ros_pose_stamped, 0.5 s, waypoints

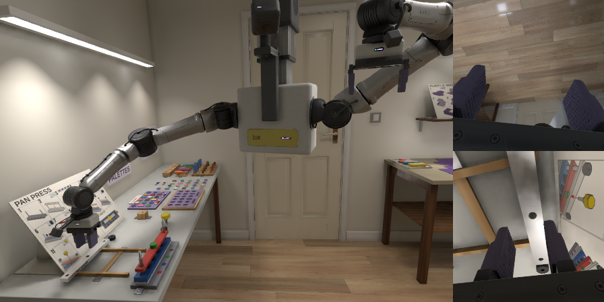R 563 -551 861, 0 1 -100, 34 -94 -1, 37. L 342 336 1347, 0 0 -100, 0 -100 0, 94. Base. Camera 1069 288 1333, -88 -44 -19, -44 90 -5
right_pose: {position: {x: 0.5629, y: -0.5506, z: 0.8606}, orientation: {x: -0.985, y: -0.173, z: 0.000, w: 0.006}}
right_gripper: {position: 0.0372}
left_pose: {position: {x: 0.3417, y: 0.3360, z: 1.3473}, orientation: {x: -1.000, y: -0.001, z: 0.000, w: 0.000}}
left_gripper: {position: 0.0940}
base: {forward: 0.0000, left: 0.0000, turn_left: 0.000}

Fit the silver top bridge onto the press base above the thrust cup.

right_pose: {position: {x: 0.5654, y: -0.5558, z: 0.8079}, orientation: {x: -0.985, y: -0.174, z: -0.001, w: 0.003}}
left_pose: {position: {x: 0.3417, y: 0.3362, z: 1.3475}, orientation: {x: -1.000, y: -0.001, z: 0.000, w: 0.000}}
